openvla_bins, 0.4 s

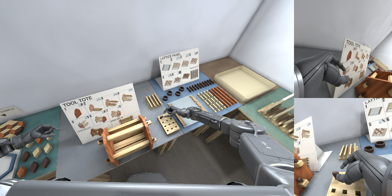R 133 118 769, -81 53 25, -28 -72 63, 8, tips 12 24 104, 13 55 105, 5 36 62, -8 34 55, -18 33 50. L -477 174 550, 94 16 29, 9 71 -69, 8, tips 12 -25 105, 13 -53 105, 5 -36 62, -8 -33 56, -18 -33 50. Base. Camera 738, 0 -63 -78

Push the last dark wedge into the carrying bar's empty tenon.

111 140 136 128 128 128 27 128 128 128 128 128 128 128 128 128 128 128 128 128 128 128 128 128 128 128 128 128 23 128 128 128 128 128 128 128 128 128 128 128 128 128 128 128 128 128 128
